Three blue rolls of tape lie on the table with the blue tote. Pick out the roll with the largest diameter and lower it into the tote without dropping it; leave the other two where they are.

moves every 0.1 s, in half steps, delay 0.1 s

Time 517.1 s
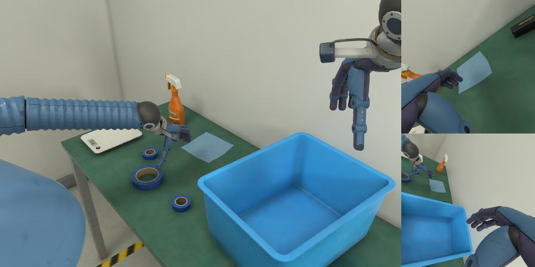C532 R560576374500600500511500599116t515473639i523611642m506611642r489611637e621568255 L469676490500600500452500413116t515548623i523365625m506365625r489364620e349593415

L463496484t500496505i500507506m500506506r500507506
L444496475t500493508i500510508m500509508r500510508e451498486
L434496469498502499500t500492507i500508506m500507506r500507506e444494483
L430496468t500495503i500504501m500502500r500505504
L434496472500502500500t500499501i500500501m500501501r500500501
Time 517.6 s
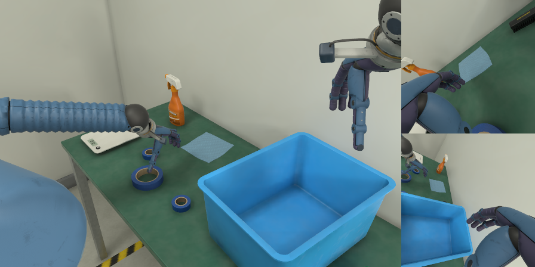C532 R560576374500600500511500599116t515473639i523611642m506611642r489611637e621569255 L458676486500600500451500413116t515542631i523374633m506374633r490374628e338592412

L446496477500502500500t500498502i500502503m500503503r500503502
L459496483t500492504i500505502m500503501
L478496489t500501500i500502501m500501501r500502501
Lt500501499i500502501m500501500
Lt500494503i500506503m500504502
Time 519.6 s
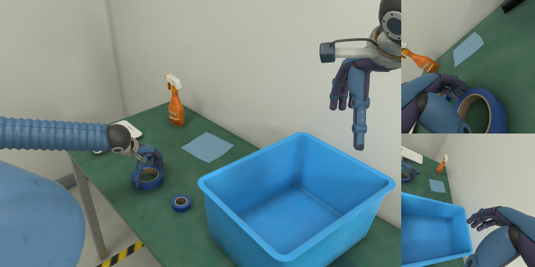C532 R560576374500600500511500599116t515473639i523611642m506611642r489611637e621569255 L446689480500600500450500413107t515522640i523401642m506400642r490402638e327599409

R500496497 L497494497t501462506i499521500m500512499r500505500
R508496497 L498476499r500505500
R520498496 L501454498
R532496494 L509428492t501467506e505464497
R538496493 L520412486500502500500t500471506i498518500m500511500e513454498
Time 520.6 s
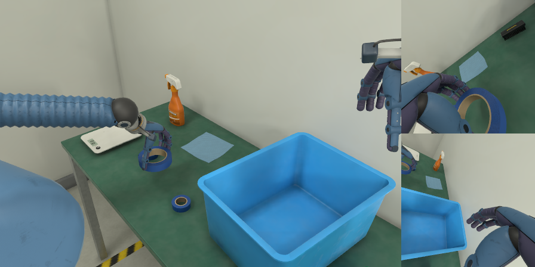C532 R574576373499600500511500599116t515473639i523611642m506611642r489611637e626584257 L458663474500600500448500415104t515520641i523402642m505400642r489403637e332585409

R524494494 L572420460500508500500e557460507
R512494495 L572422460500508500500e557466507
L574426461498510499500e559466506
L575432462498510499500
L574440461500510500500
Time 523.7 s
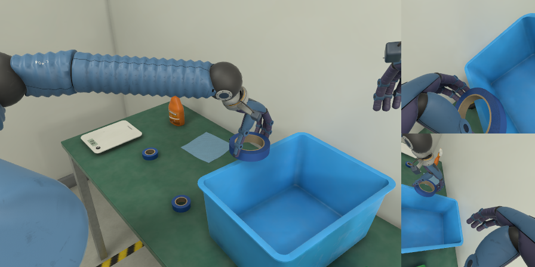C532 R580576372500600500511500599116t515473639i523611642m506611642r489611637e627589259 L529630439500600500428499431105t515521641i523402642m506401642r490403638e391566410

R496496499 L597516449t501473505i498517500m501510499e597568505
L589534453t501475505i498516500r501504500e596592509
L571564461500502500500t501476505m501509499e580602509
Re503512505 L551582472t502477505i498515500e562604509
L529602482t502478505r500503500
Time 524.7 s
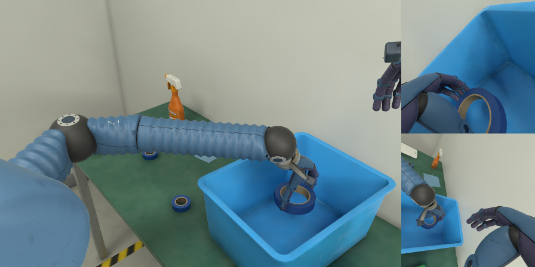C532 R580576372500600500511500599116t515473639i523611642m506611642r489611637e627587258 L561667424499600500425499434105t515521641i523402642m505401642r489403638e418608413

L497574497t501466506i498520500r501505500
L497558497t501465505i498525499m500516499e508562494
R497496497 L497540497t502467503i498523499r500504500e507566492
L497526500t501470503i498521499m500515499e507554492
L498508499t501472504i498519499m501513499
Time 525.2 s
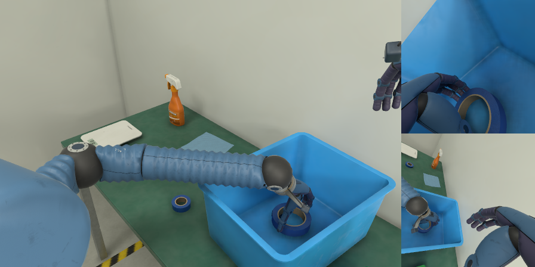C532 R580576372500600500511500599116t515473639i523611642m506611642r489611637e627588258 L561687423499600500425499434103t515520641i523403642m506401643r490403638e418627413

Lt502466504i498523499m501515499r501505500
Lt502463503i498525498m501516498
hold
L497498500t501467504i498523499m501515499
L497496500t500486503i499510500m500507500r500502500
Lt500501500i500501500m500501500r499500500
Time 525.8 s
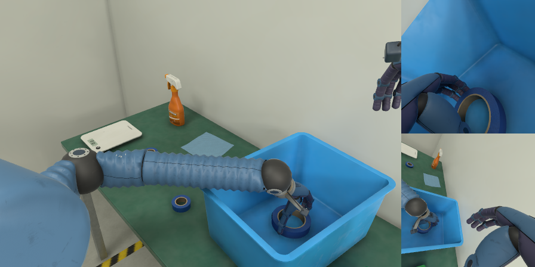C532 R580575372500600500511500599116t515473639i523611642m506611642r489611637e627588258 L561688424500600500425500434102t515519641i523402642m506401642r490403638e418629413

L498494499i500499500m500499500r500499500
Lt500501500
Li500499500m500499500r500499500
Lt500501500i500499500m500499500r500498500
L497482497t500503499i499494500m500494500r500493500
L497464497t500506498i499490500m500491500r500489500
L498442499t500507497i500489499m500489498r500487499
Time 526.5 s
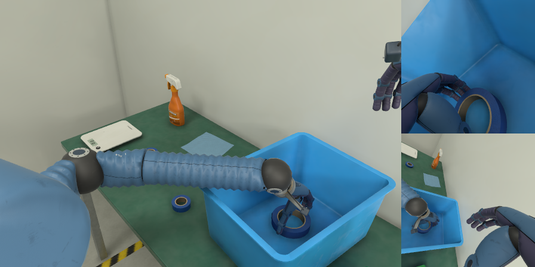C532 R580576372500600500511500599116t515473639i523611642m506611642r489611637e627588258 L561687424499600500425500434111t515523640i523398642m506397643r490399638e418629413

L498424499t500508496i500489497m500490496r500488497e508464499
L498408499t500508496i500491496m500491496r500490495e508452499
L498396499t500505497m500494497e508448499
L497396497t500502499e510450498
L498394499e510420495
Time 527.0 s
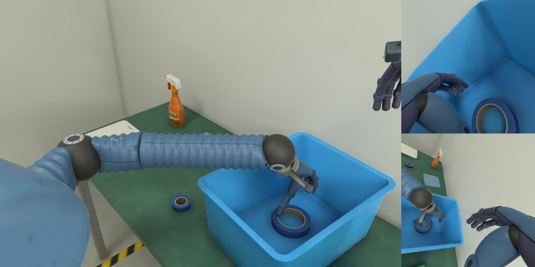C532 R580575372500600500511500599116t515473639i523611642m506611642r489611637e627588258 L561670424500600500425500434116t515534635i523383639m506383639r489382634e418618414

L498392499e509406492
L498392499e512420489
L497402497e509420487
L498404499e509418484
L497418497e512446486
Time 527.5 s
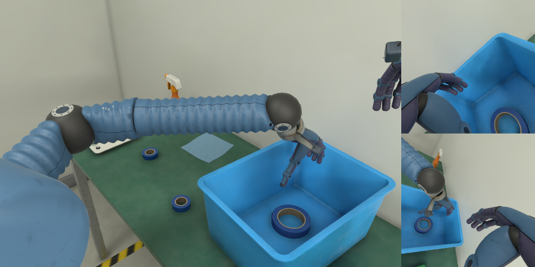C532 R580575372500600500511500599116t515473639i523611642m506611642r489611637e627588258 L561640424500600500425500434116t515535634i523381638m506381638r489381633e418595412

L497432497e512470489
L496458499e512482492
L498480499e512496495
Le513510498
L498498499
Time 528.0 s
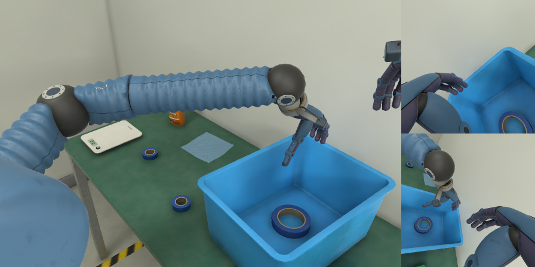C532 R580575372500600500511500599116t515473639i523611642m506611642r489611637e627588258 L561627424499600500425500434116t515535634i523381638m506381638r489381633e418585410

hold
hold
hold
hold
hold
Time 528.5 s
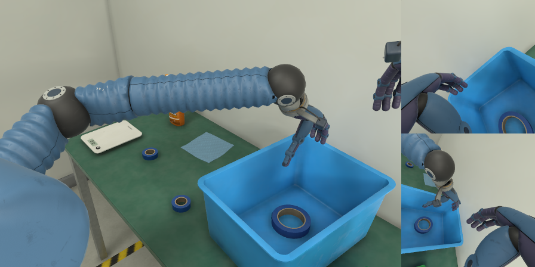C532 R580575372500600500511500599116t515473639i523611642m506611642r489611637e627588258 L561627424499600500425500434116t515535634i523381638m506381638r489381633e418586410

hold
hold
hold
hold
hold
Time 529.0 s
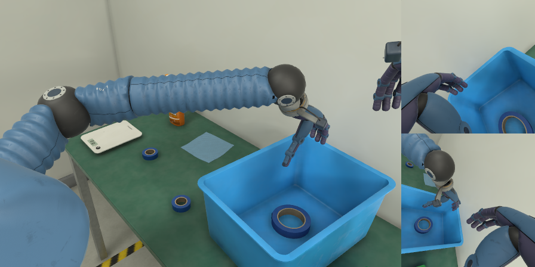C532 R580576372500600500511500599116t515473639i523611642m506611642r489611637e627588258 L561627424499600500425500434116t515535634i523381638m506381638r489381633e418586410

hold
hold
hold
hold
hold
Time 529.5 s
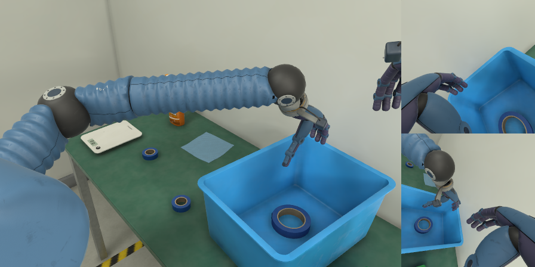C532 R580575372500600500511500599116t515473639i523611642m506611642r489611637e627588258 L561627424499600500425500434116t515535634i523381638m506381638r489381633e418586410

done
